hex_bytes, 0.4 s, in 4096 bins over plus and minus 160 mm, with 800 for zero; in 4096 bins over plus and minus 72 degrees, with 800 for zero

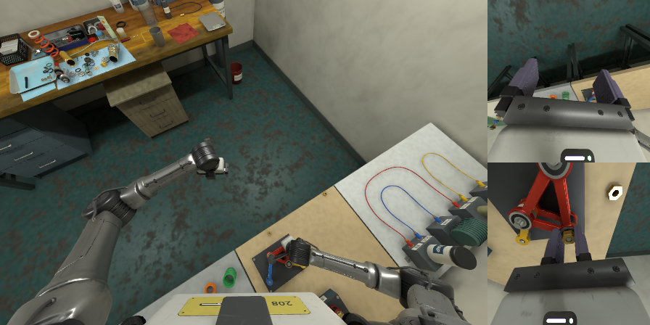R 205 851 -89, 0 100 0, -54 0 84, 20. L -124 661 214, 0 100 0, 100 0 1, 94. Base. Camera 927, 0 93 37, 100 0 0

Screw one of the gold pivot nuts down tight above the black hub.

8008008047FF7FFDB5DE2800800800800800800000800800800
